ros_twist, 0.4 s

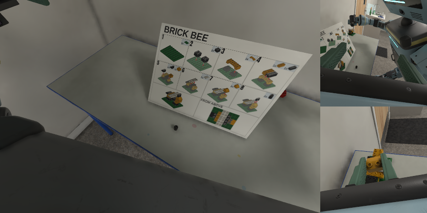R 521 -681 147, 7 -83 -55, -100 -8 0, 30. L 377 323 370, -13 -99 -7, -99 13 0, 110. Base. Camera 210 18 449, 52 14 -84, 26 -97 0

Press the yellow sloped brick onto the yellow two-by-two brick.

right_twist: {linear: {x: 0.012, y: -0.074, z: -0.042}, angular: {x: 0.01, y: 0.00, z: -0.65}}
right_gripper: {position: 0.000}
left_twist: {linear: {x: 0.000, y: 0.000, z: 0.000}, angular: {x: 0.00, y: 0.00, z: 0.00}}
left_gripper: {position: 0.110}
cmd_vel: {linear: {x: 0.000, y: 0.000}, angular: {z: 0.000}}
